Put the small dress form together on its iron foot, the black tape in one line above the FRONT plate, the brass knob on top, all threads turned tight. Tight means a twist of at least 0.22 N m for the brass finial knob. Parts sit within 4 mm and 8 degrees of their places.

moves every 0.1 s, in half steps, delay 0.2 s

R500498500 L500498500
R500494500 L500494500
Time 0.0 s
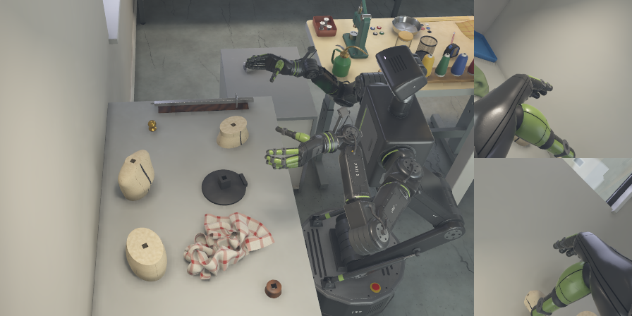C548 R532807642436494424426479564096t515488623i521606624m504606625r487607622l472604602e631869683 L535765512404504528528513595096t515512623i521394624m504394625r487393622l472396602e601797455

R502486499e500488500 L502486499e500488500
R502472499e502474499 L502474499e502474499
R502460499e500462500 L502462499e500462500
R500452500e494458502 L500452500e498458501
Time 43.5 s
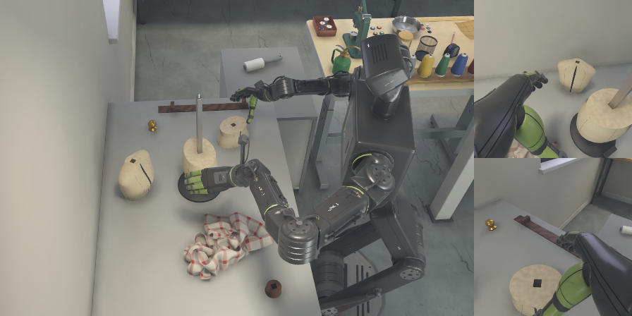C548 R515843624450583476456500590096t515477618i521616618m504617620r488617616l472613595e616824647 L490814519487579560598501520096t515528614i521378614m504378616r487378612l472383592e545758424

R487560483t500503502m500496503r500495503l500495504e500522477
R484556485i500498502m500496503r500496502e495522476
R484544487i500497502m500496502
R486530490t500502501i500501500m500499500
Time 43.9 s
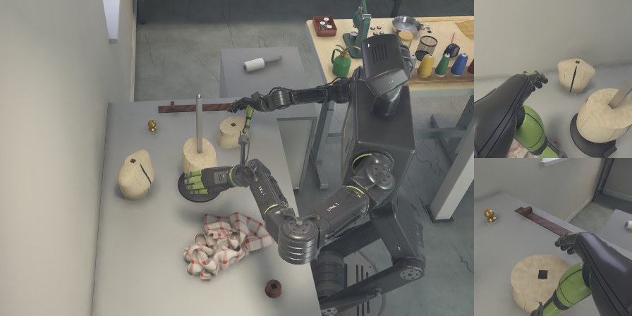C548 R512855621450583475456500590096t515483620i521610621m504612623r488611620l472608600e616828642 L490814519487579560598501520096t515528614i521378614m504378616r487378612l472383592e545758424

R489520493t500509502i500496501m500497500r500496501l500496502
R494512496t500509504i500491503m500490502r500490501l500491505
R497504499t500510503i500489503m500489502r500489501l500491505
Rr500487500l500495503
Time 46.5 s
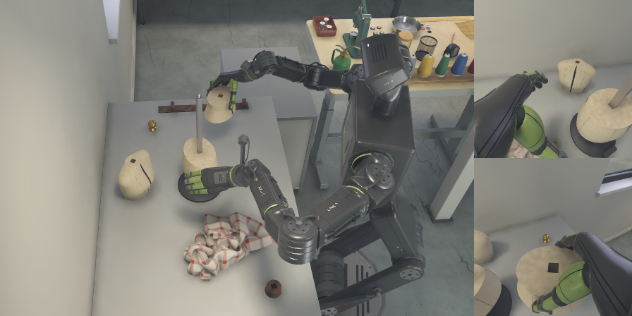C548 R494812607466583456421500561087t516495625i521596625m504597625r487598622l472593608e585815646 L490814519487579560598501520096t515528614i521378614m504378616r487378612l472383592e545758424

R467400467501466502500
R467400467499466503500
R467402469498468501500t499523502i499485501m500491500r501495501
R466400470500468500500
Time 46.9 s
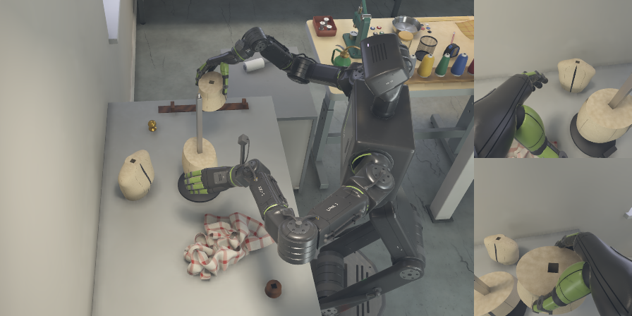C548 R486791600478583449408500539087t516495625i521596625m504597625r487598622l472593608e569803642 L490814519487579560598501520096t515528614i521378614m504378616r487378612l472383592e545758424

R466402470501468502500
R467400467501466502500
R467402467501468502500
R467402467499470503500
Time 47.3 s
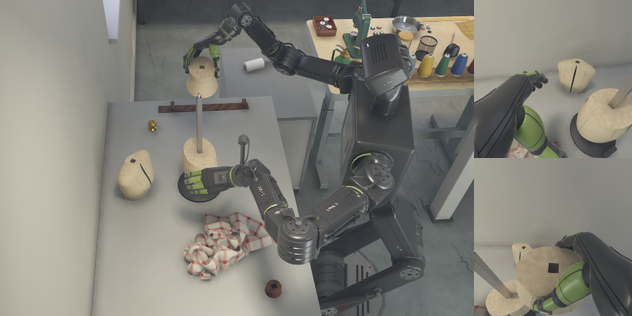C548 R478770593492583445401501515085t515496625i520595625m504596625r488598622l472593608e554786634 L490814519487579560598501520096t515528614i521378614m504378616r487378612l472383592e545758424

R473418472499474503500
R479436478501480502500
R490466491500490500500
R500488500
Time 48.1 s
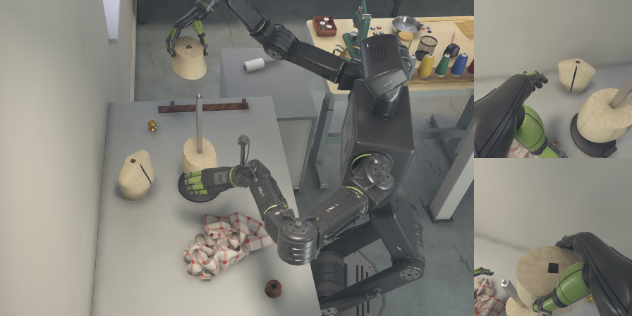C548 R470746584508583445401501486085t515496625i520595625m504596625r488598622l472593608e544758618 L490814519487579560598501520096t515528614i521378614m504378616r487378612l472383592e545758424

hold
R504498500
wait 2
R511500479
R521500452
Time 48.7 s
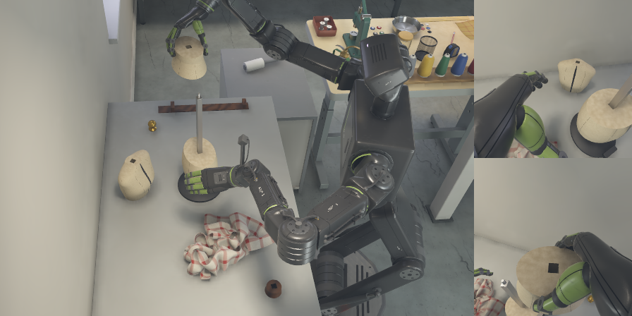C548 R470746585508583445401500487085t515496625i520595625m504596625r488598622l472593608e544758619 L490814519487579560598501520096t515528614i521378614m504378616r487378612l472383592e545758424

R528500426503498501500
R532502414
R531502416502500499500
R526500433502500499500
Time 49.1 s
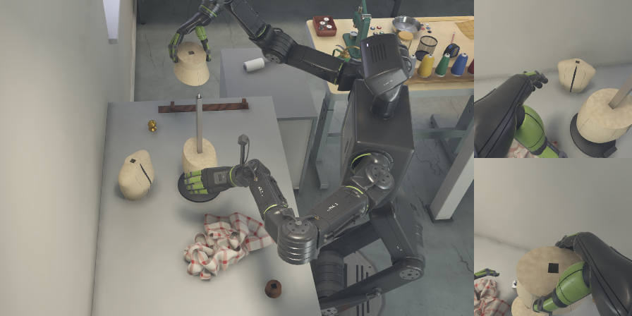C548 R473746575507584446401500487085t515496625i520595625m504596625r488598622l472593608e543762617 L490814519487579560598501520096t515528614i521378614m504378616r487378612l472383592e545758424

R521500452t500521503i500487502
R514502469e499498498
R509508484e503500509
R506512498e505506513
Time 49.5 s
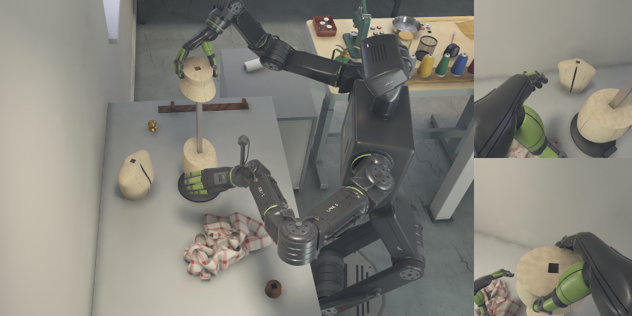C548 R478747560507584447401500487085t515496625i520595625m504596625r488598622l472593608e541766612 L490814519487579560598501520096t515528614i521378614m504378616r487378612l472383592e545758424

R504514500t501523503m500492500r500496500
R503514503
R503514501
R503512501
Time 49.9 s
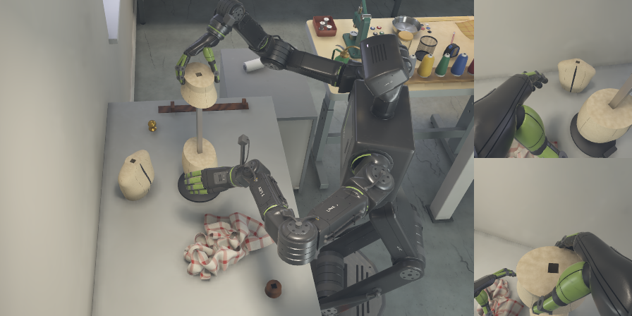C548 R479750557507584447401500486088t515494625i521596625m504596625r488598622l472593608e542767615 L490814519487579560598501520096t515528614i521378614m504378616r487378612l472383592e545758424

R503506503
R503500503
hold
hold
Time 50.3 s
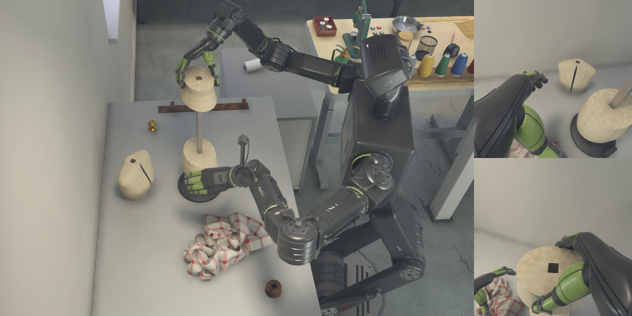C548 R479754557508584447401500486087t516494625i521596625m504596625r487598622l472593608e542769615 L490814519487579560598501520096t515528614i521378614m504378616r487378612l472383592e545758424

R503502501499500498500
R503506503497500499500
R503514503
R503516503
R503512503
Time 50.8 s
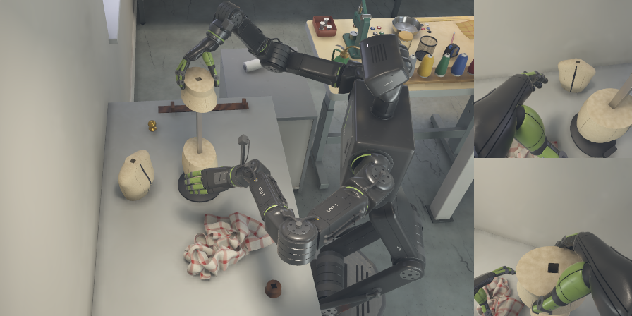C548 R479755557508584446401501486087t516494625i521596625m504596625r487598622l472593608e542770616 L490814519487579560598501520096t515528614i521378614m504378616r487378612l472383592e545758424

hold
hold
R504496500
R504500500
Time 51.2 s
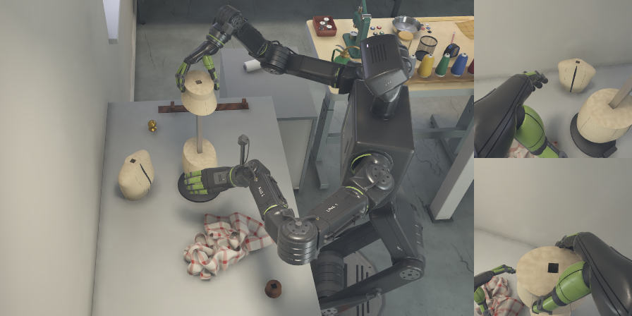C548 R479758557508584446401501486087t516494625i521596625m504596625r487598622l472593608e543773616 L490814519487579560598501520096t515528614i521378614m504378616r487378612l472383592e545758424

R503524501
R501552504
R501580504t499522503r501495501
R503596501
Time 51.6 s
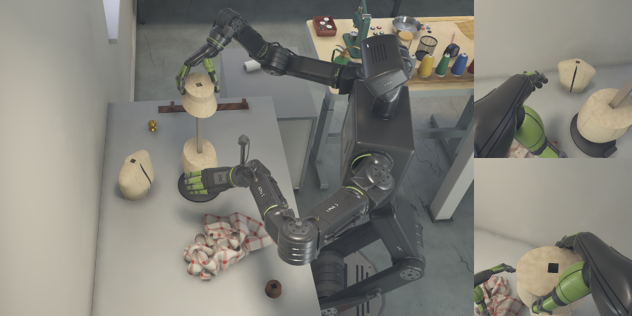C548 R479762557508584446401501486087t516494625i521596625m504596625r487598622l472593608e543775617 L490814519487579560598501520096t515528614i521378614m504378616r487378612l472383592e545758424

R503604501
R503604501
R503602501
R503604501
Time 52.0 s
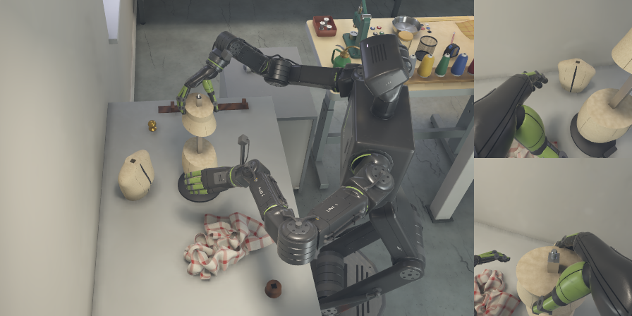C548 R479783557508584446401501486088t515494625i521596625m504596625r488598622l472593608e547790620 L490814519487579560598501520096t515528614i521378614m504378616r487378612l472383592e545758424

R501598502500502500500e531554510
R501594502e531546508
R503572503
R503546501
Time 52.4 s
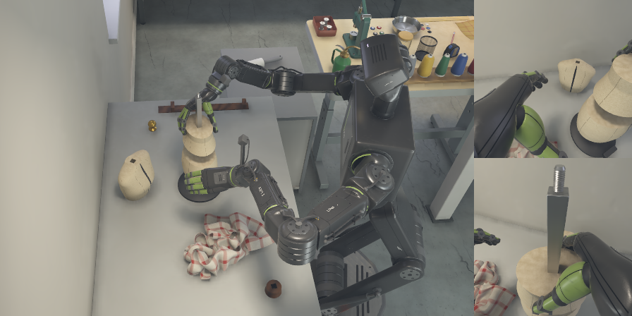C548 R479806557508584446401501487088t515494625i521596625m504596625r488598622l472593608e553804623 L490814519487579560598501520096t515528614i521378614m504378616r487378612l472383592e545758424

R503528501
R503522501t500517503i500490501m500494500r500497500
Rt500505501i500497500m500498500r500499500
Rt500499499i500501500m500501500r500501500l500501500
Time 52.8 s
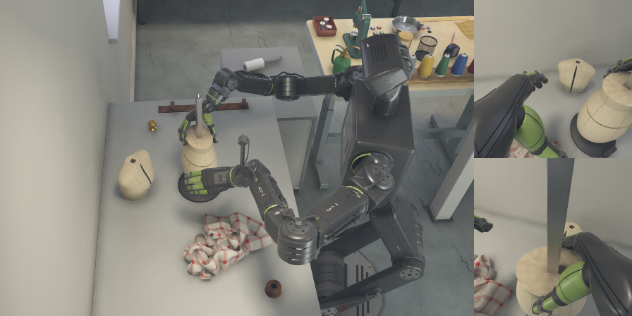C548 R479817557508584446401501486088t515494625i521596625m504596625r488598622l472593608e558810623 L490814519487579560598501520096t515528614i521378614m504378616r487378612l472383592e545758424

Rt499497498i500503500m500503500r500503500l500503499
Rt499495497i500505500m500505500l500505498
Rt499487494i500520493m500517495r500515496l500514492
Rt500485493m500516495r500514495l500518489
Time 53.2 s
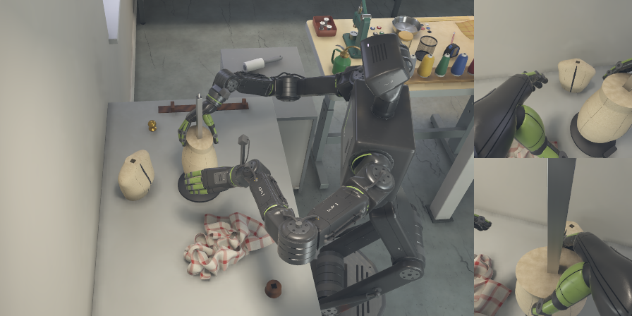C548 R479817557508584446401501486093t516491623i521599625m504598625r488600622l472595607e558811623 L490814519487579560598501520096t515528614i521378614m504378616r487378612l472383592e545758424

Rt500491496i500512494m500512495r500513495
R503496501t500498499i500502499
R501492504t500499500i500505496m500507495r500509494l499507494
R501474515t500493495i500507494m500509493
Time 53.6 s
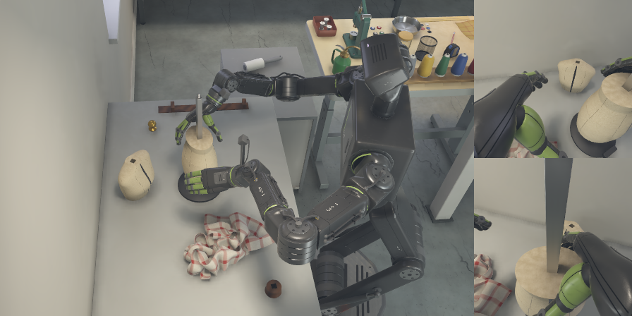C548 R479818557508584446401501486096t515477617i521616618m504615620r488615617l472612597e558811623 L490814519487579560598501520096t515528614i521378614m504378616r487378612l472383592e545758424

R498452530t500493496m500508495r500508494l499505495
R498430546t499494495i500504497m500504497r500504497l499504496
R496422559500502500500t500498498
R500440575498510501500
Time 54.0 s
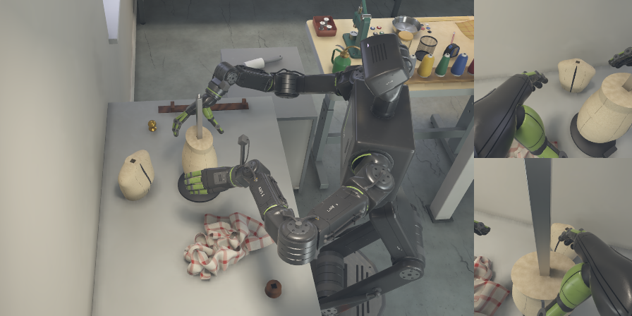C548 R478811562508584446401501487096t515471614i521622613m504624614r488623611l471617592e557808625 L490814519487579560598501520096t515528614i521378614m504378616r487378612l472383592e545758424

R501466591498520501500
R504494599498530501500
R506514598498534501500
R505524596498536501500
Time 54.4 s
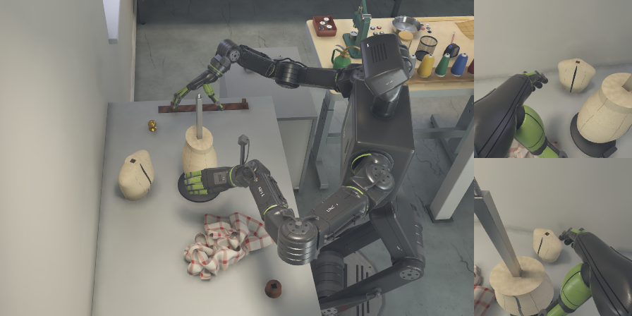C548 R477800579501583445400500498096t515470612i521624612m504624613r487625610l471620589e558802632 L490814519487579560598501520096t515528614i521378614m504378616r487378612l472383592e545758424

R506524598496536501500
R507522595496536501500
R505522594498536501500
R505522596498536501500
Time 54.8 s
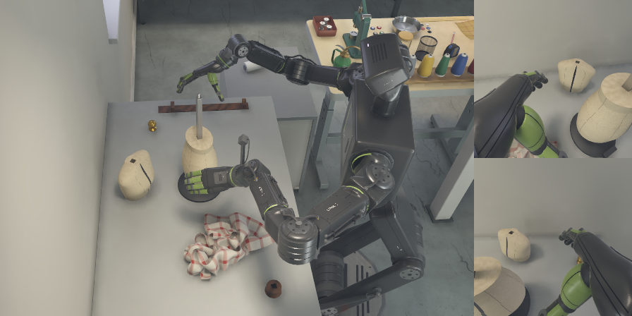C548 R478805601485582444403500525096t515470612i521624612m504624613r487625610l471620589e570805641 L490814519487579560598501520096t515528614i521378614m504378616r487378612l472383592e545758424

R505524596498536501500
R505524596498536501500e537500525
R505522590498534501500
R505518577498530501500
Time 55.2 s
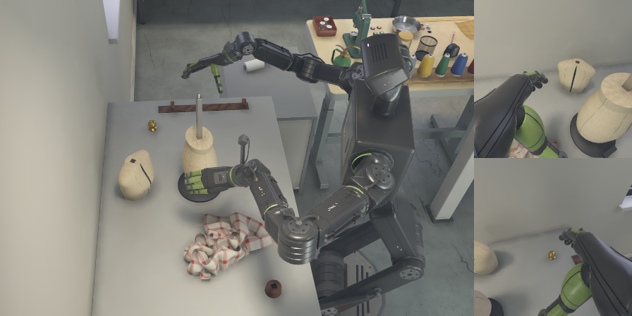C548 R478811623470581449414500551096t515470612i521624612m504624613r487625610l471620589e580808647 L490814519487579560598501520096t515528614i521378614m504378616r487378612l472383592e545758424

R504512558498524501500
R503506531
hold
hold
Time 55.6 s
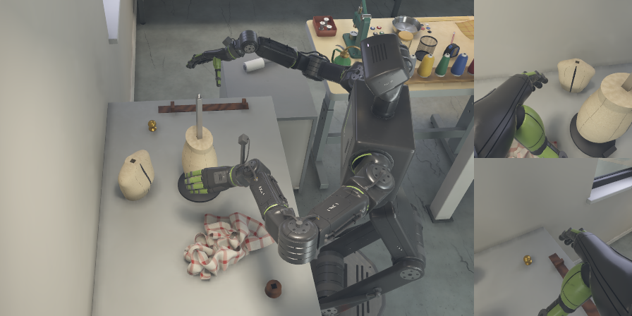C548 R478814638460580455426501567096t515470612i521624612m504624613r487625610l471620589e586808651 L490814519487579560598501520096t515528614i521378614m504378616r487378612l472383592e545758424

hold
hold
hold
hold
R501496497
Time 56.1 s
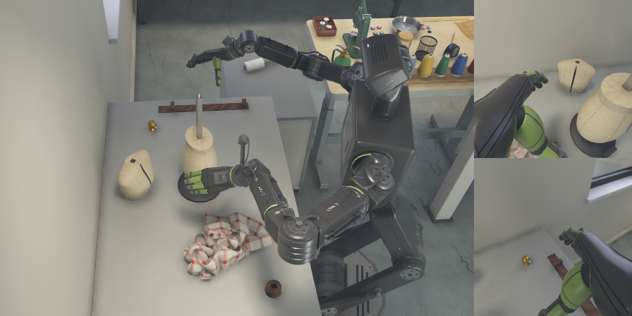C548 R478814639460580455426500567096t515470612i521624612m504624613r487625610l471620589e586808651 L490814519487579560598501520096t515528614i521378614m504378616r487378612l472383592e545758424

hold
R501498497
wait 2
B501497506
B501492517
B502485529
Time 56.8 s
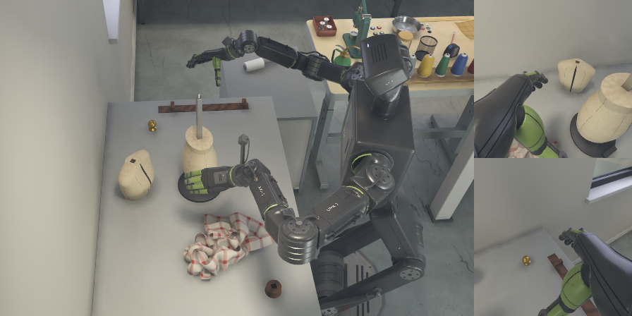C548 R478814638460580455426500567096t515470612i521624612m504624613r487625610l471620589e586808651 L490814519487579560598501520096t515528614i521378614m504378616r487378612l472383592e545758424

R503500503500502500500 B504480539
L502496506497500499500 B506475549
B506471557
L501498502500500500500 B507467565
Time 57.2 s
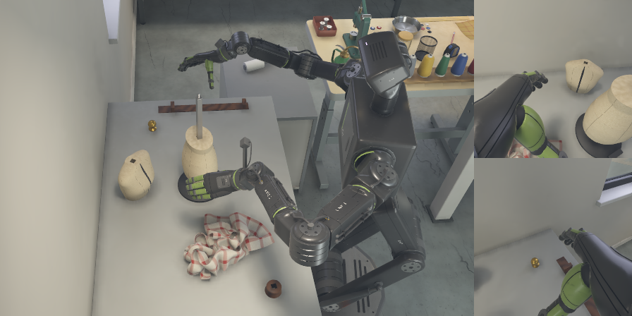C548 R469814632463580452421500561096t515470612i521624612m504624613r487625610l471620589e576808654 L491814514482579559596501528096t515528614i521378614m504378616r487378612l472383592e554758425

B508465570
B509462575
B509462576
B509462577
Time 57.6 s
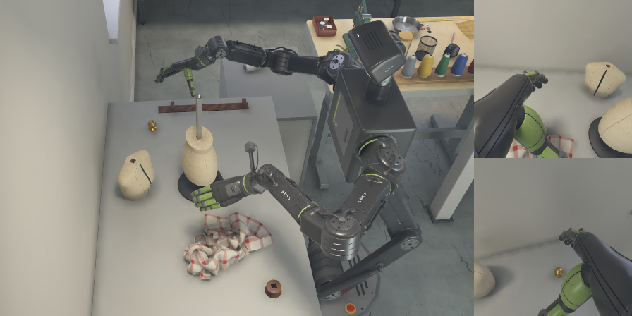C548 R451814616473580446411500545096t515470612i521624612m504624613r487625610l471620589e551808657 L495814504472579554589501546096t515528614i521378614m504378616r487378612l472383592e574758429

B509462576
B508464571
B508466567
B507470559
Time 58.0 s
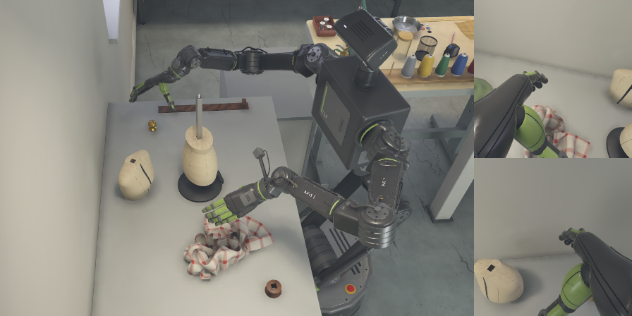C548 R434815592486580441403500523096t515470612i521624612m504624613r487625610l471620589e522808655 L502814494460580546576501565096t515528614i521378614m504378616r487378612l472383592e597758438

B505475551
B504480541
B503485530
B502490519
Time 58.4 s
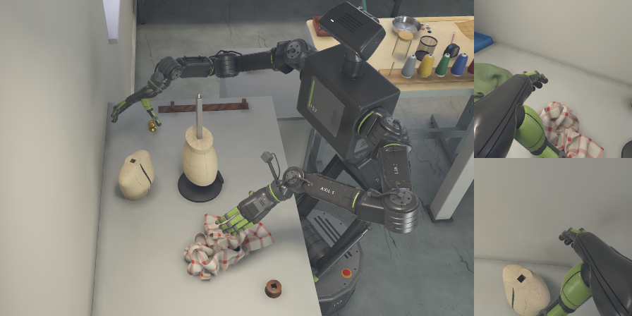C548 R424815570498580440400501505096t515470612i521624612m504624613r487625610l471620589e499808649 L510814487452580537562501578096t515528614i521378614m504378616r487378612l472383592e613758449

hold
hold
hold
hold
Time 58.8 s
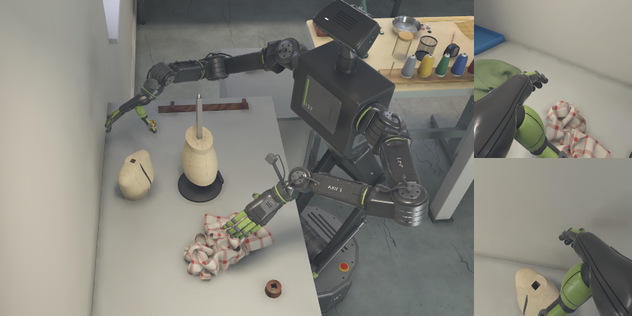C548 R422815562501580440400500498096t515470612i521624612m504624613r487625610l471620589e491808645 L513814484450580534557501582096t515528614i521378614m504378616r487378612l472383592e618758454

hold
hold
R501516497
R502534493500498500500
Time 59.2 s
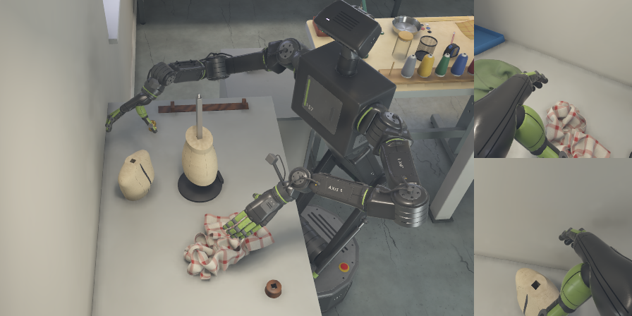C548 R422814562501580440400500499096t515470612i521624612m504624613r487625610l471620589e492808646 L513814484450579534558501582096t515528614i521378614m504378616r487378612l472383592e618758454

R500554489
R500560489500498500500
R500558489500498500500
R499542492499498503500
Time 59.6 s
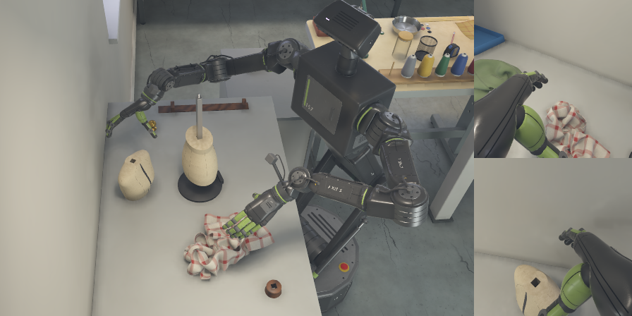C548 R422822561502580440400500497096t515470612i521624612m504624613r487625610l471620589e493811645 L513814484450580534558501582096t515528614i521378614m504378616r487378612l472383592e618758454

R501520497
hold
R503498501500500500500
hold
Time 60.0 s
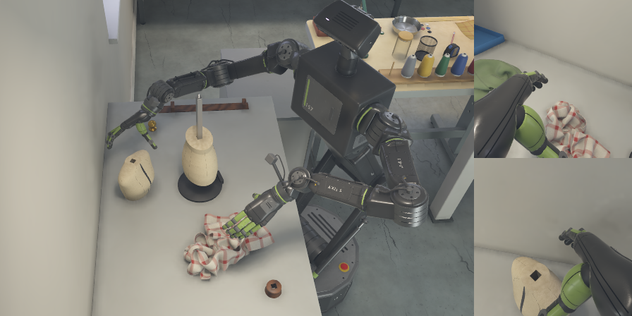C548 R421832559502580440400500496096t515470612i521624612m504624613r487625610l471620589e495814644 L513814484450580534558501582096t515528614i521378614m504378616r487378612l472383592e618758454

R502500499t500503502i500497503m500497503r500497502l501498502
R504514494t500504503i500497502m500499501
R506534487t500503502i500495504m500496503r500495504l501495504
R506552483t500503502i500494504m500495504r500495504l500495505
R507558478500498500500t500504503i500494504r500495504l500495505
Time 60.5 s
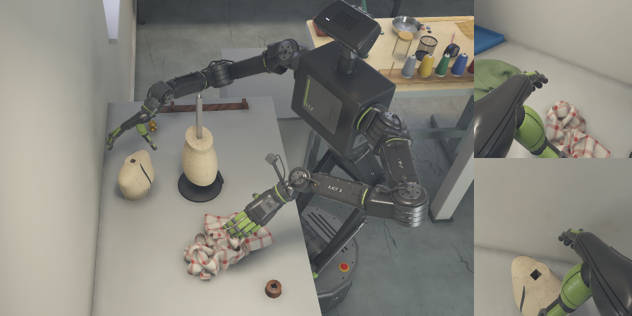C548 R422833559502580440400500496096t515472614i521622614m504622615r488623611l471618591e495815644 L513814484450580534558501582096t515528614i521378614m504378616r487378612l472383592e618758454

R506554476t500508505i500494504m500495504r500495504l500497503
R504542477t500502501m500495503r500496503
R506530481t500501500
R505520483t500506503i500493504m500492505r500492504l500495504
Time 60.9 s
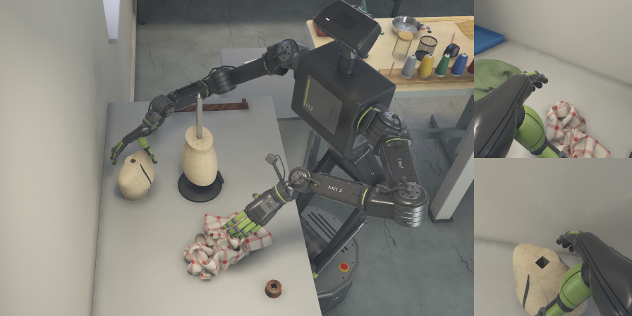C548 R423845554503580440400500495096t515477617i521615619m504617619r488617616l472612597e498820640 L513814484450580534558501582096t515528614i521378614m504378616r487378612l472383592e618758454

R503512490t500504503i500487505m500488504r500486504l500491506
R500506496t500499499i500486504m500487503r500487503l500491506
Rt500496497i500488502m500488501r500489501l500490505
R501504497t499507503i500501500m500499501r500498500l500497502
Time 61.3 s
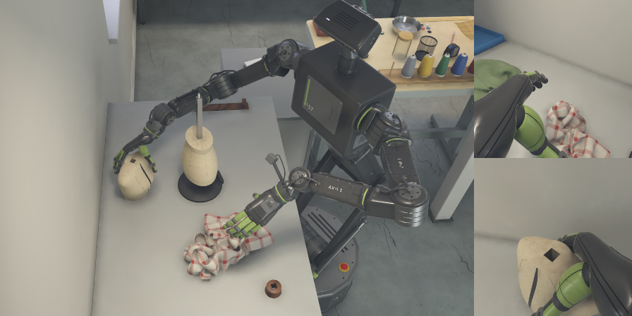C548 R423850551503580440400500495096t515480620i521608623m504608624r488608621l472606601e499822637 L513814484450579534558501582096t515528614i521378614m504378616r487378612l472383592e618758454

Rt498523507i500499501m500499501r500501500
Rt498533508i500494502m500497501r500502500
Rt500529505i500488503m500492501r500498501
Rt500519503i500478503m500481499r500496501l500499501
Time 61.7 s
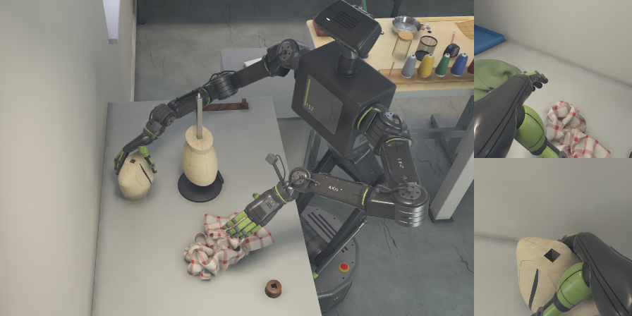C548 R423850550503580440400500495096t515483621i521605624m504604625r488601621l472600605e499822636 L513814484450579534558501582096t515528614i521378614m504378616r487378612l472383592e618758454

Rt500524504i499477503m500480499l500494503
Rt500526504
R504500499i499480503m500484500
R504482499
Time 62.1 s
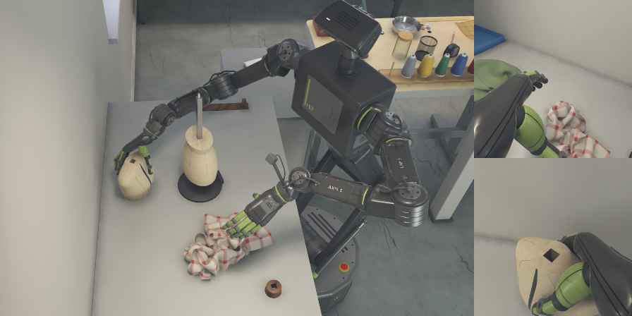C548 R423850550502580440400499495095t515491624i521601625m504601625r488599622l472598606e499822636 L513814484450579534558501582096t515528614i521378614m504378616r487378612l472383592e618758454

R504458499
R506432500499498498500t500524503i499479503m500483500
R510414503500494500500e479468512
R519404506501488502500
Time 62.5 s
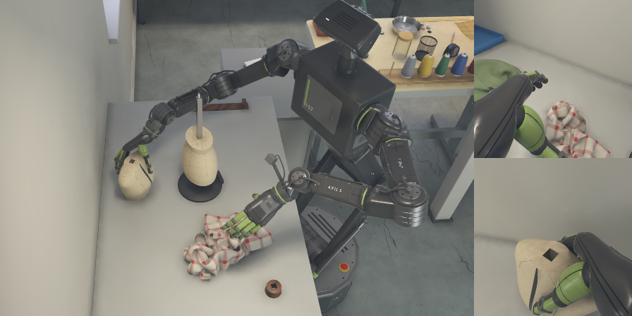C548 R423847550503580440400500495093t514493624i521601625m504600625r488599622l472594607e498821636 L512814484450580534558501582096t515528614i521378614m504378616r487378612l472383592e618758454

R526398507500482500500
R528396507498480501500t503524503
R530398506498480501500
R532396505500478500500
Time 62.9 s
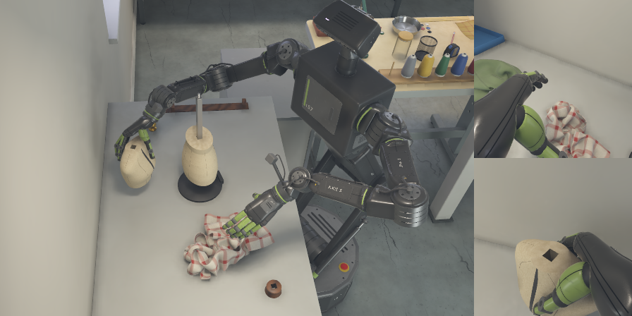C548 R426828551508580441401500487093t513493624i521601625m503600625r487599622l472594607e493814640 L513814484450579534558501582096t515528614i521378614m504378616r487378612l472383592e618758454

R532398505500478500500
R532398507500478500500
R532398507500478500500
R532398505500478500500
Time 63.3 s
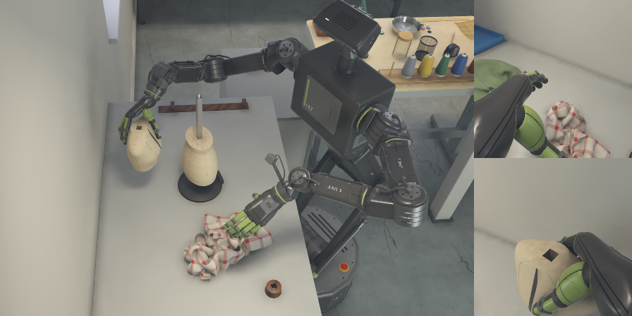C548 R433807552517580442404500472093t514493624i521600625m503600625r488598622l472594607e489806641 L513814484450580534558501582096t515528614i521378614m504378616r487378612l472383592e618758454

R532398505498478501500
R532398505498478501500
R532398505501480502500
R532400505500480500500t502523503r500498500
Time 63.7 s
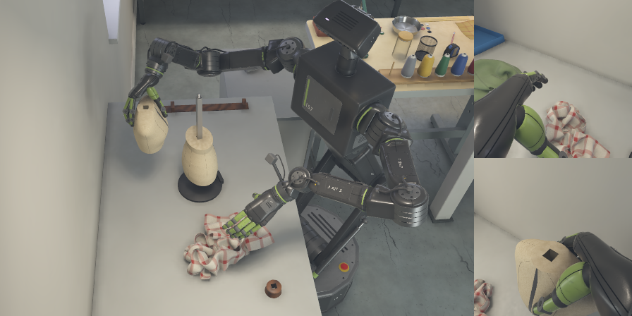C548 R440785553526580446410500456093t514493624i521600625m503600625r488598622l472594607e484796638 L513814484450580534558501582096t515528614i521378614m504378616r487378612l472383592e618758454

R534398507500478500500
R534398505500478500500
R532400505500480500500
R532400505498480501500
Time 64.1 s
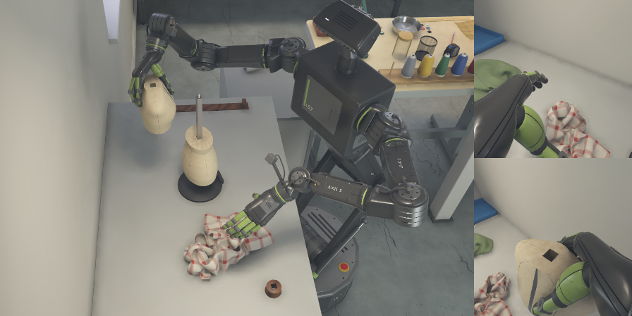C548 R446764554535580450418500443093t514492624i521600626m503599626r487598622l472594607e480784632 L513814484450580534558501582096t515528614i521378614m504378616r487378612l472383592e618758454

R532404505499480503500
R527416505501482502500e503424486
R522434502500486500500e507438495
R512462504
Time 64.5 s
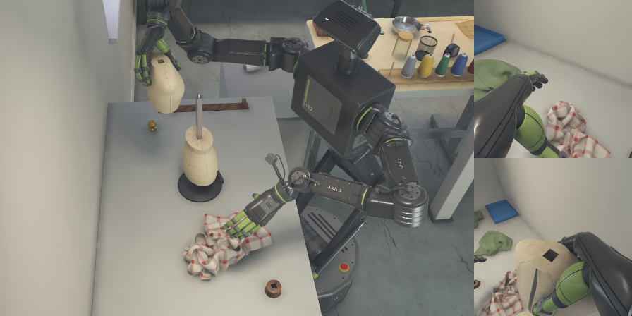C548 R453743555542580456428499431093t514492624i521600626m503599626r487598622l472594607e478768624 L513814484450580534558501582096t515528614i521378614m504378616r487378612l472383592e618758454

R505488502m501486500r500498500
hold
hold
hold
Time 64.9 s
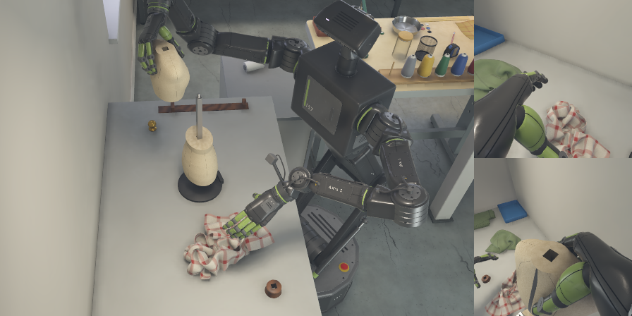C548 R456734556544580459433500426093t515492624i521600626m503599626r487597622l472594607e479760623 L513814484450579534558501582096t515528614i521378614m504378616r487378612l472383592e618758454

Rr500497500
R520494503e502504510
R546494504498504501500e501508532
R571494508496508501500e500518536
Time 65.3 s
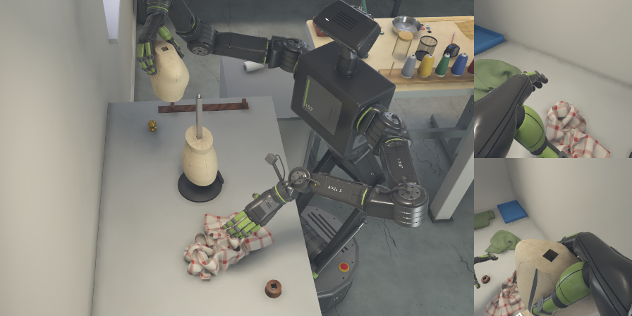C548 R456734556544580459432499426093t515492624i521600626m504599626r487597622l472594607e479760623 L513814484450580534558501582096t515528614i521378614m504378616r487378612l472383592e618758454

R589494510496508501500e501520532
R584494509498506501500
R564494506498504501500
R539500503
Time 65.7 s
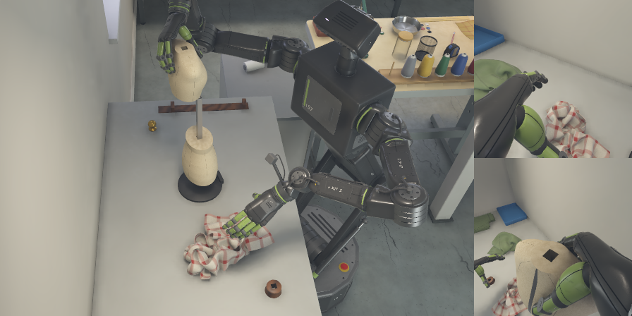C548 R471734557541579454429497430093t515492624i521600626m504599626r487597622l472594607e479763631 L513814484450580534558501582096t515528614i521378614m504378616r487378612l472383592e618758454

R522510501
R511514502t500523504m501486500r500497501
R505514502
R503514503
